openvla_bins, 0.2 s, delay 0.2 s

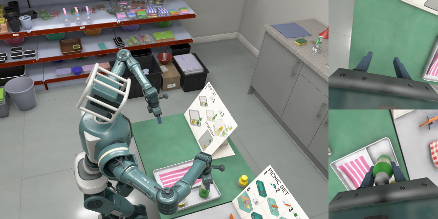R 217 383 1507, 14 71 69, 17 66 -73, 45. L -38 54 1792, 17 69 70, 32 63 -71, 60. Base. Camera 1390, 3 -74 -67

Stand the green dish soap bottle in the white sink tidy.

128 133 133 128 128 128 94 128 128 128 128 128 128 140 128 128 128
